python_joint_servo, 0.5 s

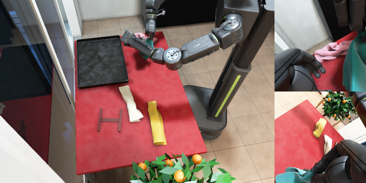R joints 84 21 -94 88 108 -51 -50, 489 61 213, 10 5 -99, -25 97 3, 0, tips 11 29 106, 20 40 105, 7 43 107, -9 36 47, -18 35 43. L joints 65 32 -67 66 104 -66 -40, 580 109 173, -23 -16 -96, -41 91 -5, 30, tips 13 -18 104, 20 -61 105, 5 -61 105, -8 -34 55, -18 -33 50. Torso joints 760. Base. Camera 330 1171 1161, 13 -58 -81, -97 -23 1
right.servo_j([1.461, 0.369, -1.641, 1.527, 1.885, -0.889, -0.865])
right.gripper.move(0.000)
right.move_thumb(0.011, 0.029, 0.106)
right.move_index(0.020, 0.040, 0.105)
right.move_middle(0.007, 0.043, 0.107)
right.move_ring(-0.009, 0.036, 0.047)
right.move_little(-0.018, 0.035, 0.043)
left.servo_j([1.129, 0.562, -1.172, 1.154, 1.823, -1.155, -0.693])
left.gripper.move(0.030)
left.move_thumb(0.013, -0.018, 0.104)
left.move_index(0.020, -0.061, 0.105)
left.move_middle(0.005, -0.061, 0.105)
left.move_ring(-0.008, -0.034, 0.055)
left.move_little(-0.018, -0.033, 0.050)
torso.move(0.760)
base.move(0.000, 0.000, 0.000)

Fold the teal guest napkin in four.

right.servo_j([1.477, 0.432, -1.670, 1.581, 1.803, -0.762, -0.549])
right.move_thumb(0.014, 0.047, 0.100)
right.move_index(0.019, 0.037, 0.103)
right.move_middle(0.005, 0.034, 0.103)
right.move_little(-0.018, 0.034, 0.043)
left.servo_j([1.105, 0.708, -1.123, 1.266, 1.840, -1.114, -0.530])
left.move_thumb(0.012, -0.018, 0.104)
left.move_middle(0.005, -0.062, 0.105)
left.move_little(-0.017, -0.033, 0.049)
